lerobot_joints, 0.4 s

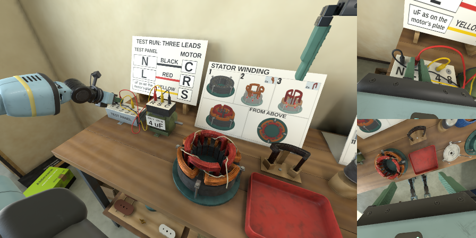R joints 162 13 -99 67 -53 106 -124, 506 -75 361, 0 0 -100, 0 -100 0, 110. L joints -12 100 28 87 83 -22 18, 609 612 92, 81 7 -58, 9 -100 0, 11. Torso joints 358. Base. Camera 206 43 435, 70 40 -59, 50 -87 0
{"right_j1.pos": 161.9, "right_j2.pos": 13.3, "right_j3.pos": -99.0, "right_j4.pos": 66.8, "right_j5.pos": -52.9, "right_j6.pos": 106.4, "right_j7.pos": -124.3, "right_grip.pos": 100, "left_j1.pos": -12.1, "left_j2.pos": 100.1, "left_j3.pos": 28.0, "left_j4.pos": 87.0, "left_j5.pos": 83.2, "left_j6.pos": -21.8, "left_j7.pos": 18.1, "left_grip.pos": 10, "t1.pos": 358.4, "forward.pos": 0.0, "left.pos": 0.0, "turn_left.pos": 0.0}

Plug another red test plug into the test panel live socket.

{"right_j1.pos": 161.7, "right_j2.pos": 13.0, "right_j3.pos": -99.1, "right_j4.pos": 66.2, "right_j5.pos": -53.0, "right_j6.pos": 106.5, "right_j7.pos": -124.5, "right_grip.pos": 100, "left_j1.pos": -14.4, "left_j2.pos": 101.3, "left_j3.pos": 27.4, "left_j4.pos": 86.1, "left_j5.pos": 83.5, "left_j6.pos": -19.4, "left_j7.pos": 19.0, "left_grip.pos": 0, "t1.pos": 358.2, "forward.pos": 0.0, "left.pos": 0.0, "turn_left.pos": 0.0}
